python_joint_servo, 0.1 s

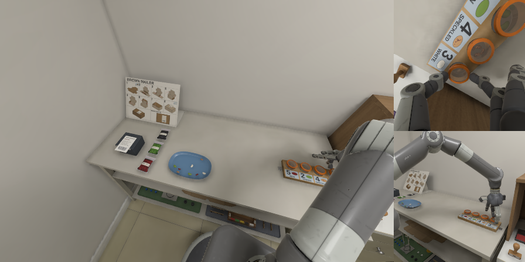R joints 10 48 -22 78 3 60 -100, 687 -279 59, 9 -7 -99, 66 75 1, 47, tips 0 -37 176, 30 115 165, 0 34 178, -30 111 168. Torso joints 694. Base. Camera 10 195 763, 60 33 -73, 48 -88 0
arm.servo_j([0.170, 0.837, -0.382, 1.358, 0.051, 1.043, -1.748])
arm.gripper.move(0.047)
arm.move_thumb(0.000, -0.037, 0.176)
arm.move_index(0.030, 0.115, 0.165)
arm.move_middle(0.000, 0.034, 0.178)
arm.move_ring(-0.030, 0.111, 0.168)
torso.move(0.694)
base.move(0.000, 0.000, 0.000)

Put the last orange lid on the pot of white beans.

arm.servo_j([0.170, 0.838, -0.382, 1.357, 0.051, 1.043, -1.748])
arm.gripper.move(0.049)
arm.move_thumb(0.000, -0.039, 0.176)
arm.move_index(0.030, 0.116, 0.166)
arm.move_middle(0.000, 0.035, 0.178)
base.move(0.000, 0.000, 0.001)
